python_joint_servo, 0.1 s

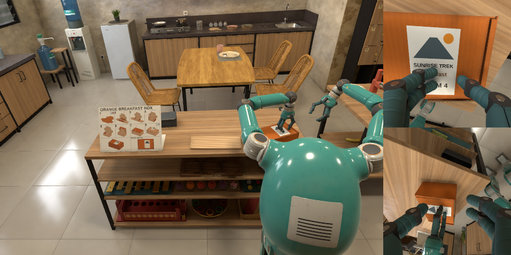R joints 122 53 -86 57 -47 84 -8, 625 -110 979, -12 50 -86, -81 -55 -20, 60, tips 0 -39 146, 12 38 147, -12 38 147. L joints 116 46 -76 84 -86 88 6, 568 60 897, 5 -2 -100, 54 -84 4, 30, tips 0 24 146, 12 -23 147, -12 -23 147. Torso joints 387. Base. Camera -889 245 1813, 80 25 -54, 26 -96 -6
right.servo_j([2.130, 0.931, -1.499, 0.991, -0.814, 1.462, -0.142])
right.gripper.move(0.060)
right.move_thumb(0.000, -0.039, 0.146)
right.move_index(0.012, 0.038, 0.147)
right.move_middle(-0.012, 0.038, 0.147)
left.servo_j([2.024, 0.799, -1.331, 1.462, -1.500, 1.539, 0.113])
left.gripper.move(0.030)
left.move_thumb(0.000, 0.024, 0.146)
left.move_index(0.012, -0.023, 0.147)
left.move_middle(-0.012, -0.023, 0.147)
torso.move(0.387)
base.move(0.000, 0.000, 0.000)

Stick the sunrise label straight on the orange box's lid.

right.servo_j([2.132, 0.931, -1.499, 0.991, -0.814, 1.462, -0.141])
left.servo_j([2.034, 0.817, -1.337, 1.434, -1.482, 1.589, 0.067])
left.move_thumb(0.000, 0.024, 0.145)
left.move_middle(-0.012, -0.023, 0.146)
